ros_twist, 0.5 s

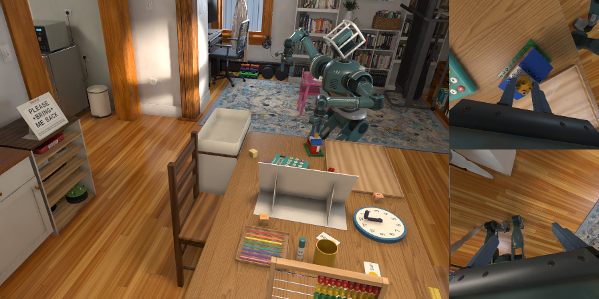R 320 -266 1054, 0 0 -100, 0 -100 0, 110. L 439 368 860, 0 0 -100, -98 -19 0, 31. Base. Camera 1588 1885 1768, -30 -82 -49, -94 34 1

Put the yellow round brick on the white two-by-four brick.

right_twist: {linear: {x: 0.000, y: 0.000, z: 0.000}, angular: {x: 0.00, y: 0.00, z: 0.00}}
right_gripper: {position: 0.110}
left_twist: {linear: {x: 0.000, y: -0.001, z: -0.013}, angular: {x: 0.00, y: 0.00, z: 0.00}}
left_gripper: {position: 0.020}
cmd_vel: {linear: {x: 0.000, y: 0.000}, angular: {z: 0.000}}
